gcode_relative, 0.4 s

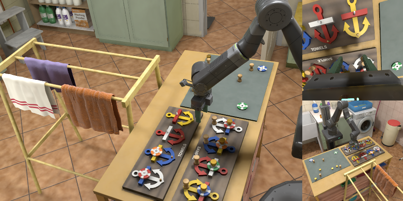R 554 97 105, 0 1 -100, -11 -99 -1, 62. Base. Camera 199 1127 1109, 39 -67 -64, -90 -41 -12

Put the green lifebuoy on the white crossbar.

G91 G1 X-60.6 Y-95.5 Z-0.6 A0.2 B0.1 C3.0 S62.4
